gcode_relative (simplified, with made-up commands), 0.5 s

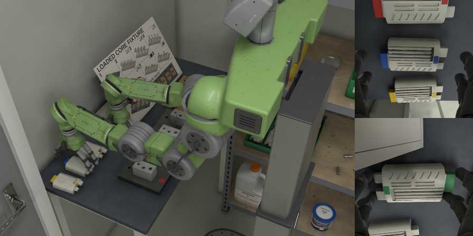R 571 -57 16, 0 0 -100, -100 9 0, 115, tips 18 -65 147, 18 66 147, -18 50 147, -18 -65 146. L 629 152 46, 0 0 -100, -100 -1 0, 126, tips 19 74 147, 18 -74 146, -18 -74 146, -18 74 147. Base. Camera -235 961 1355, 34 -63 -70, -89 -46 -2

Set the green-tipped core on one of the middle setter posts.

T1 G91 G1 X-1.8 Y0.7 Z20.3 A0.0 B0.1 C-1.0 S93.2
T1 M100 (thumb) 0.0 33.0 1.0
T1 M100 (index) 0.0 -45.4 0.3
T1 M100 (middle) 0.0 -39.6 -8.1
T1 M100 (ring) 0.0 46.1 -0.1
